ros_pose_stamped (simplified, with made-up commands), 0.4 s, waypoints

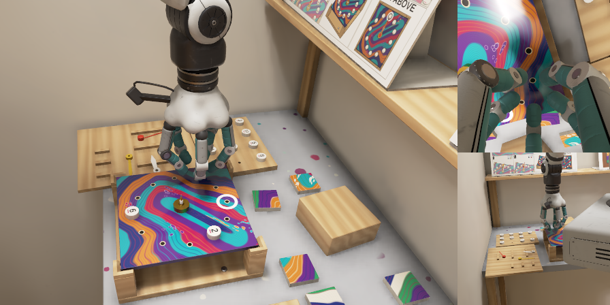R 425 -285 99, -1 1 -100, 76 -65 -1, 32, tips 0 -24 146, 23 -7 146, 14 19 146, -14 19 146, -23 -7 146. Base. Camera -54 -497 510, 77 25 -59, 35 -94 5
pose: {position: {x: 0.4246, y: -0.2854, z: 0.0989}, orientation: {x: -0.907, y: -0.421, z: 0.002, w: 0.004}}
gripper: {position: 0.0320}
thumb: {thumb_x: 0.0000, thumb_y: -0.0243, thumb_z: 0.1464}
index: {index_x: 0.0227, index_y: -0.0074, index_z: 0.1465}
middle: {middle_x: 0.0140, middle_y: 0.0191, middle_z: 0.1461}
ring: {ring_x: -0.0141, ring_y: 0.0194, ring_z: 0.1462}
little: {little_x: -0.0225, little_y: -0.0074, little_z: 0.1461}
base: {forward: 0.0000, left: 0.0000, turn_left: 0.000}

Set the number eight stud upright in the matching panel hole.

pose: {position: {x: 0.5701, y: -0.3482, z: 0.0735}, orientation: {x: -0.907, y: -0.421, z: 0.000, w: 0.000}}
gripper: {position: 0.0313}
thumb: {thumb_x: 0.0000, thumb_y: -0.0236, thumb_z: 0.1458}
index: {index_x: 0.0221, index_y: -0.0074, index_z: 0.1466}
middle: {middle_x: 0.0141, middle_y: 0.0193, middle_z: 0.1461}
ring: {ring_x: -0.0144, ring_y: 0.0198, ring_z: 0.1461}
little: {little_x: -0.0222, little_y: -0.0072, little_z: 0.1460}
base: {forward: 0.0000, left: 0.0001, turn_left: 0.000}
